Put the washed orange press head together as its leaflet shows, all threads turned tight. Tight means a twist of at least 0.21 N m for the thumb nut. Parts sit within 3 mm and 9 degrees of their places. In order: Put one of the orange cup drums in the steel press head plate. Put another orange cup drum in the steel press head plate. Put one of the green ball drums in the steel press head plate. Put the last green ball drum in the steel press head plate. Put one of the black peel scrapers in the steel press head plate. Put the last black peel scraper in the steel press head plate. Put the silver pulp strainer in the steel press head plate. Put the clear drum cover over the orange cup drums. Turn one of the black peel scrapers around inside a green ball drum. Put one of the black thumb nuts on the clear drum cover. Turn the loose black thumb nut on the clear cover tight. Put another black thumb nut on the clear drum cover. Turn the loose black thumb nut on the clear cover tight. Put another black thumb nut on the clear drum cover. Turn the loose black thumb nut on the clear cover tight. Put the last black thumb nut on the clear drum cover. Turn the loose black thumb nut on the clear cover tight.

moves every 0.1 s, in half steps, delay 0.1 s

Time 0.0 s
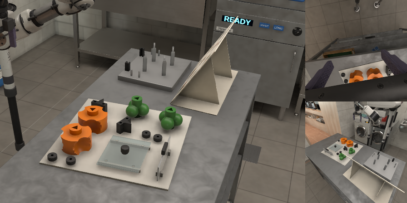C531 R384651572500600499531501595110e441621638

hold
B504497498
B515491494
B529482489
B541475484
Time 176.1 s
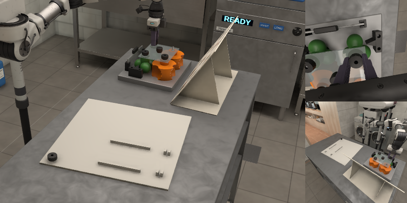C531 R516690694502600500529500596027e424638691

hold
R500504500500546500500
R500504500500592500500
R500504500503616501500
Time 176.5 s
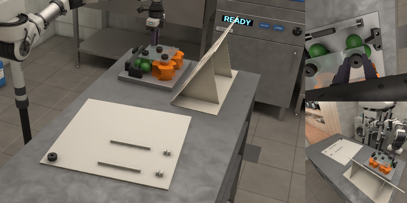C531 R516690694502600500548499588027e424638691

R500504500502618499500
R500502500502620499500
R500502500502620499500
R500502500502620499500
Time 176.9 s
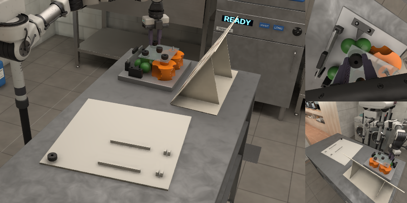C531 R516690694502600499597499524027e425640691

R500502500502620499500
R500502500502620499500
R500502500502618499500
R502502499502618499500
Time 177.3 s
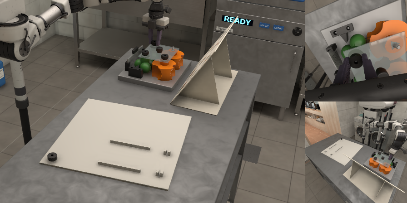C531 R516690694501600500583499444027e425642692

R502502499501618497500
R502502499501618497500
R502502499502618499500
R502502499500618500500
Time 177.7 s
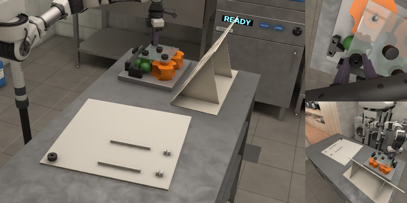C531 R516690694501600500514500401027e425644692

R502502499500618500500
R502502499500618500500
R502502499502618499500
R502502499502618499500
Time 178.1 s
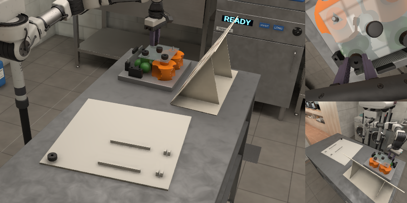C531 R516690694501600500436501423027e425646693

R502502499502618499500
R502500499502618499500
R502500499502618499500
R502500499502618499500
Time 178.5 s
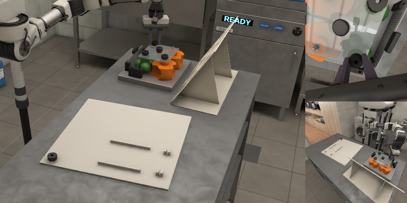C531 R516690694501600500400501496027e425647693

R502500499502618499500
R502500499502618499500
R502500499501618497500
R502500499501618497500
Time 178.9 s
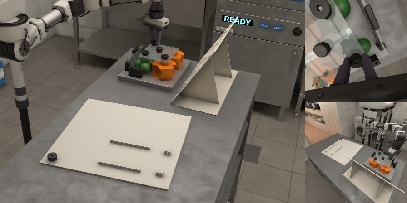C531 R516690694501600500430501571027e426648693

R502500499502612499510
R502500499500572500500
R500500500499528498500
hold
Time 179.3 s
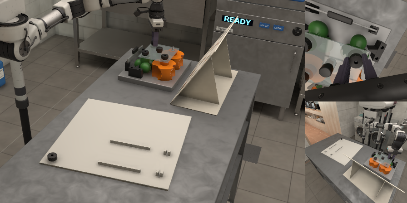C531 R516690694501600500485500599030e426649693

hold
R500500500500500500500
R502500499500492500500
R502500499500454500500e502506499
R500500500500412500500
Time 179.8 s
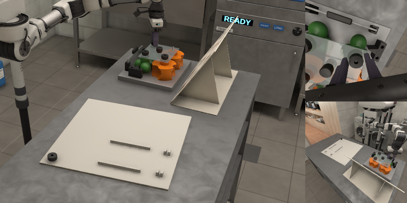C531 R516690694502600500484501599037e426649693

R498500501500388500500
R498500501500382500500
R500500500500382500500
R500500500498382501500
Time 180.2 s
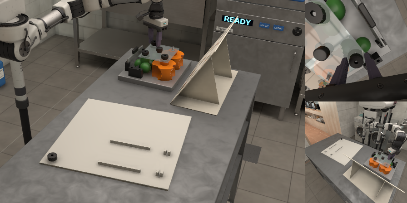C531 R516690694502600500424501565037e426649693

R500500500497382499500
R500500500499382498500
R500500500500382500500
R500500500498382501500
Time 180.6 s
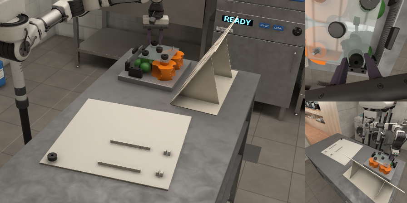C531 R516690694502600500401502486037e425648693

R500500500500382500500
R500500500500382500500
R499500498500382500500
R500500500499382498500
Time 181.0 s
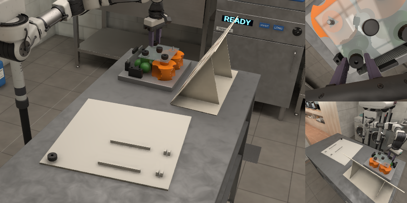C531 R516690694501600500444501417037e425646692

R500500500499382498500
R500500500499382498500
R500500500498382501500
R500500500498382501500
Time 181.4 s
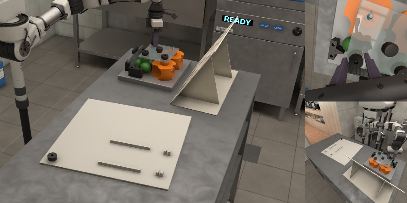C531 R516690694502600500524500403037e425645692

R500500500500382500500
R500500500500382500500
R500500500500382500500e497496499
R500500500500382500500
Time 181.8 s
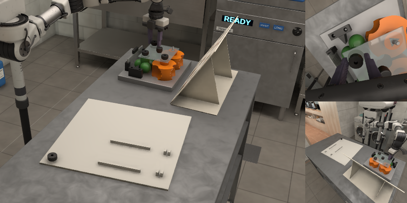C531 R516690694501600500588499453037e425643692

R500500500500382500500
R500500500500382500500
R500500500499382498500
R500500500499382498500
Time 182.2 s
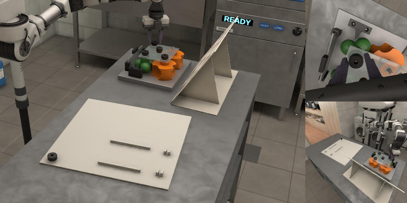C531 R516690694501600500594499534037e425641691

R498500501498382501500
R500500500498390501500
R500500500500430500500
R500500500500472500500
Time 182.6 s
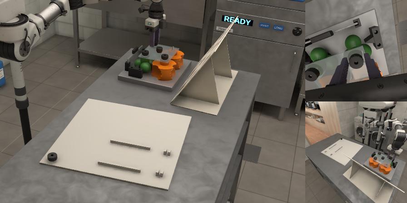C531 R516690694502600500540499592037e424638691

hold
R500500500500500500487
hold
hold
hold
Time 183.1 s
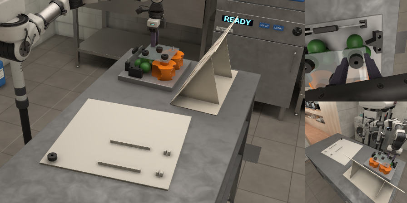C531 R516690694502600500528499596037e424638691

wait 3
R500500500500500500491
hold
hold
R500500500500546500500
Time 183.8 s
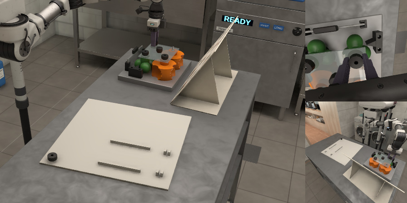C531 R516690694502600500528499596029e424638691

R500500500500592500500
R500500500500616500500
R500500500500618500500
R500500500500618500500
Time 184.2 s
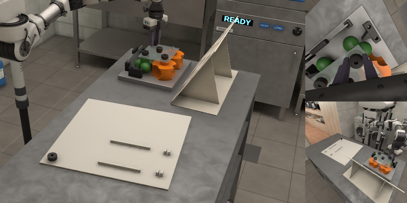C531 R516690694502600500579499562029e424639691

R500500500502618499500
R500500500502618499500
R500500500502618499500
R500500500502618499500
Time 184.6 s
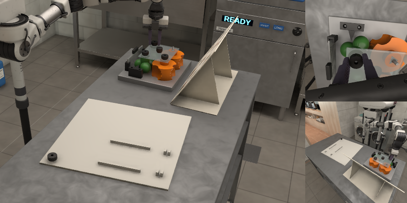C531 R516690694501600500599498483029e425642692

R500498500502618499500
R500498500502618499500
R500498500502618499500
R500498500502618499500
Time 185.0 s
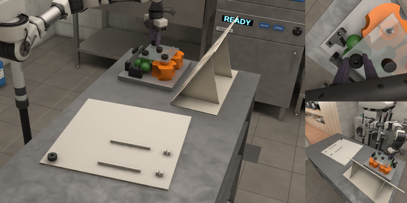C531 R516690694501600500554499416029e425644692

R500498500502618499500
R500498500502618499500
R500498500502618499500
R500498500502620499500
